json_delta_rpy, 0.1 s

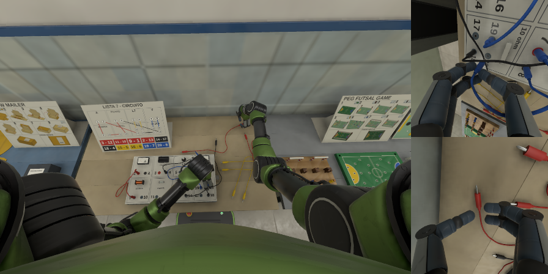R 661 -233 34, 0 0 -100, -92 -40 0, 14, tips 0 -16 129, 12 15 131, -12 15 131. L 259 -19 104, -35 -19 -92, 93 8 -37, 0, tips 0 6 143, 12 -14 148, -12 -1 143. Base. Head 0 62. Camera 96 0 905, 47 0 -88, 0 -100 0

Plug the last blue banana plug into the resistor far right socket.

{"right": {"position": {"x": 1.0, "y": -1.4, "z": -8.5}}, "left": {"position": {"x": -0.1, "y": 0.4, "z": -5.1}, "rotation": {"roll": -0.1, "pitch": -0.5, "yaw": 0.0}}}
